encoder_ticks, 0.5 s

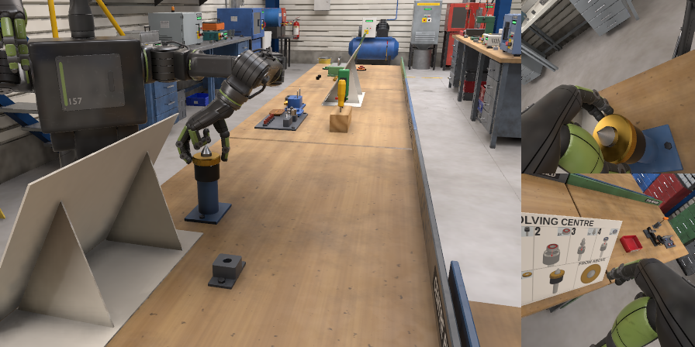R joints 116 40 -71 104 84 -103 62, 456 -151 374, 0 0 -100, 100 0 0, 96, tips 15 -12 123, 24 105 124, 6 106 125, -10 40 66, -21 39 60. L joints 88 48 -82 85 124 -87 -75, 462 198 143, 0 1 -100, 38 92 1, 65, tips 15 -7 125, 24 -87 125, 6 -87 125, -10 -43 56, -22 -42 51. Torso joints 431. Base. Camera 1458 -117 466, -86 39 -33, 41 91 -1
3364,2504,1243,3234,3007,871,2755,96,15,-12,123,24,105,124,6,106,125,-10,40,66,-21,39,60,3055,2599,1117,3015,3454,1055,1198,65,15,-7,125,24,-87,125,6,-87,125,-10,-43,56,-22,-42,51,431,0,0,2048

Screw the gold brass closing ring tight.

3367,2500,1243,3225,3008,868,2750,96,15,-12,123,24,106,124,5,106,125,-10,40,66,-21,39,60,3135,2771,1018,3311,3175,1407,1945,73,15,-3,125,24,-91,125,6,-91,125,-10,-41,63,-21,-38,58,428,0,0,2048
